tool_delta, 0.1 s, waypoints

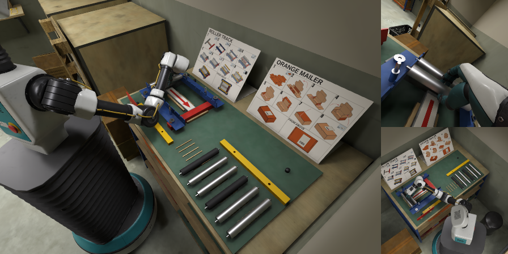R -179 671 1009, -13 98 17, -57 -21 79, 21, tips 14 30 124, 24 66 125, 6 66 126, -10 43 56, -22 42 50. Base. Camera 757, -5 73 68, 100 6 0

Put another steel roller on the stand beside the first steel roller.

R501498508500499500486t502529488i497485495m499484494r500500500l501498502 B500500500
